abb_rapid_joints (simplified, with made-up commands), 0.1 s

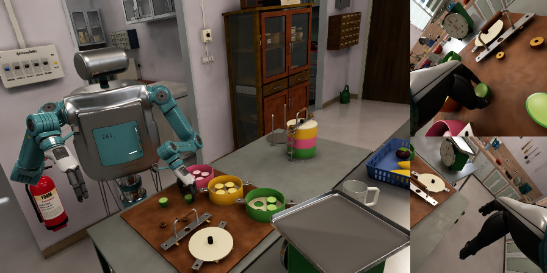R joints 66 19 -29 100 40 -104 20, 561 -141 302, 0 0 -100, 94 35 0, 96, tips 15 -12 123, 21 106 124, 4 106 125. L joints 11 25 -30 125 -9 -98 61, 410 228 41, 0 0 -100, -87 -50 0, 23, tips 15 -19 124, 15 -72 125, 7 -44 73. Torso joints 326. Base. Camera 1363 28 714, -88 28 -38, 35 93 -11
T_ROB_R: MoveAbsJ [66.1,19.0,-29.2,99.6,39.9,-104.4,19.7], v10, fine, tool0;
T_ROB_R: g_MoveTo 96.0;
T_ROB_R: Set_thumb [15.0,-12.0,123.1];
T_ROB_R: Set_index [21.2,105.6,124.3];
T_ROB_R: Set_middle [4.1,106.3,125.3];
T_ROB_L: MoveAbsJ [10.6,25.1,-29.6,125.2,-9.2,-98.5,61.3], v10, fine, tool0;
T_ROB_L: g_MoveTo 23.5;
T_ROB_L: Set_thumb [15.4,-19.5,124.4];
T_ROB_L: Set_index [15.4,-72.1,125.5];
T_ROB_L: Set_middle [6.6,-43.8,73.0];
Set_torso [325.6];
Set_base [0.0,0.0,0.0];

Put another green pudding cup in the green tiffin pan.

T_ROB_L: MoveAbsJ [13.5,24.1,-27.7,128.3,-8.3,-105.2,60.0], v150, fine, tool0;
T_ROB_L: g_MoveTo 7.7;
T_ROB_L: Set_thumb [15.5,-29.0,122.6];
T_ROB_L: Set_index [16.1,-62.6,123.6];
T_ROB_L: Set_middle [6.6,-43.7,70.0];
